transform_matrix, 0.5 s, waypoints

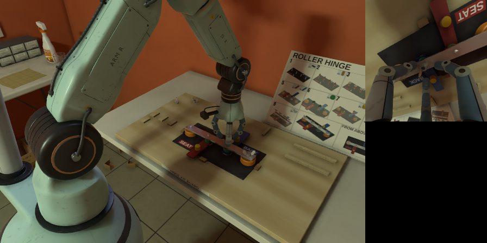R 444 -101 83, -1 0 -100, 85 53 -1, 41, tips 0 -29 146, 25 14 146, -24 14 146. Base. Camera -188 -453 650, 62 54 -57, 64 -77 -4
matrix: -0.530 0.848 -0.005 0.444 0.848 0.530 -0.004 -0.101 0.000 -0.007 -1.000 0.083; gripper: 0.041; thumb: 0.000 -0.029 0.146; index: 0.025 0.014 0.146; middle: -0.024 0.014 0.146
base: 0.000 0.000 0.000

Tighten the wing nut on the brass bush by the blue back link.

matrix: -0.526 0.851 -0.003 0.446 0.851 0.526 -0.006 -0.096 -0.004 -0.005 -1.000 0.083; gripper: 0.043; thumb: 0.000 -0.030 0.146; index: 0.026 0.014 0.146; middle: -0.026 0.015 0.146
